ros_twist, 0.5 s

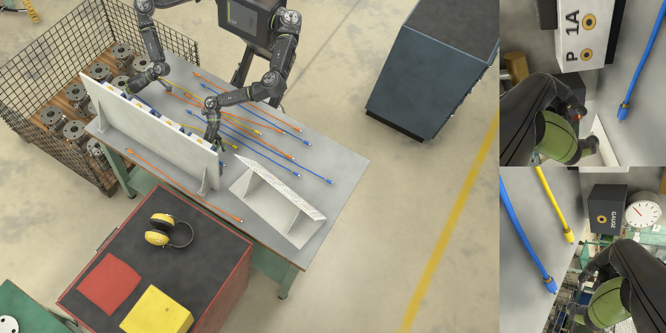R 534 -372 856, -7 -74 -66, 100 -9 0, 17, tips 15 24 125, 16 69 125, 6 43 74, -10 40 67, -22 39 59. L 610 215 877, 12 73 -67, -98 17 1, 17, tips 15 -24 124, 15 -69 125, 6 -44 75, -10 -40 67, -22 -39 59. Base. Camera 1391 815 2550, -42 -23 -88, -54 84 3

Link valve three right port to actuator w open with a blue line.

right_twist: {linear: {x: 0.003, y: 0.000, z: -0.005}, angular: {x: 0.00, y: 0.00, z: 0.00}}
right_gripper: {position: 0.017}
right_thumb: {thumb_x: 0.000, thumb_y: 0.000, thumb_z: 0.000}
right_index: {index_x: 0.000, index_y: 0.000, index_z: 0.000}
right_middle: {middle_x: 0.000, middle_y: 0.000, middle_z: 0.000}
right_ring: {ring_x: 0.000, ring_y: 0.000, ring_z: 0.000}
right_little: {little_x: 0.000, little_y: 0.000, little_z: 0.000}
left_twist: {linear: {x: 0.015, y: 0.010, z: -0.042}, angular: {x: 0.00, y: 0.00, z: 0.00}}
left_gripper: {position: 0.018}
left_thumb: {thumb_x: 0.000, thumb_y: 0.000, thumb_z: 0.000}
left_index: {index_x: 0.000, index_y: 0.000, index_z: 0.000}
left_middle: {middle_x: 0.000, middle_y: 0.000, middle_z: 0.000}
left_ring: {ring_x: 0.000, ring_y: 0.000, ring_z: 0.000}
left_little: {little_x: 0.000, little_y: 0.000, little_z: 0.000}
cmd_vel: {linear: {x: 0.000, y: 0.000}, angular: {z: 0.000}}
